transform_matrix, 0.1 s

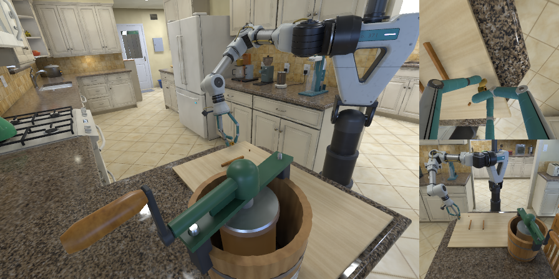R 102 -500 41, 14 27 -95, -98 -9 -17, 42, tips 0 -24 200, -23 -14 171, -26 17 200. Base. Camera 950 -191 497, -81 -39 -43, -41 91 -6
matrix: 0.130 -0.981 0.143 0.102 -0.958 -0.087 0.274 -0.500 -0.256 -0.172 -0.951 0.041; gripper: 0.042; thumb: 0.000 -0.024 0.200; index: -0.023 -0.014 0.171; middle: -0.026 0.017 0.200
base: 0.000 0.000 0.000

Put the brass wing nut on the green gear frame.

matrix: 0.136 -0.988 0.072 0.124 -0.989 -0.130 0.077 -0.509 -0.067 -0.082 -0.994 0.052; gripper: 0.027; thumb: 0.000 -0.021 0.199; middle: -0.023 0.014 0.200
